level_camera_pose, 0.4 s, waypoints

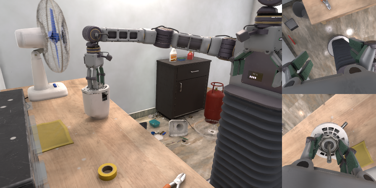R -220 300 937, 0 100 -1, -32 0 -95, 55. L 332 167 551, 0 100 0, -51 0 86, 112. Camera 490, 0 36 93, 100 0 0
R445575484500600499468500405055 L583542388500600500449500586112

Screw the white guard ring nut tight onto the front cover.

R445576484500600499416500446048
